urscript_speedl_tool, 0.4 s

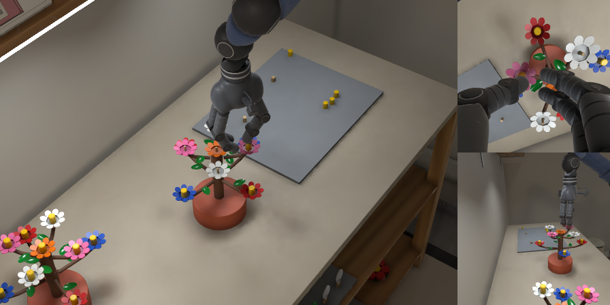R -10 1149 1186, 2 100 0, -93 2 -36, 14, tips 0 -18 176, 15 18 178, -15 18 178. Base. Camera 1390, -2 71 70, 100 3 0

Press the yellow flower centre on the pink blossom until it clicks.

speedl(in_tool([0.001, 0.002, 0.018, 0.00, 0.00, 0.00]), a=5)
rq_move(231)
set_thumb([0.000, 0.000, 0.000])
set_index([0.000, 0.000, 0.000])
set_middle([0.000, 0.000, 0.000])
set_base([0.000, 0.000, 0.000])
